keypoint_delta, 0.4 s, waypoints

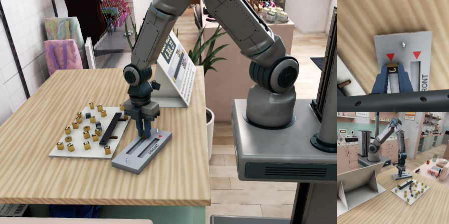R -118 591 902, -1 100 -1, 88 0 -47, 17. Base. Camera 629, -3 49 87, 100 6 0

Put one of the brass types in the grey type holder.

R500500500487499508514499494 B500500500
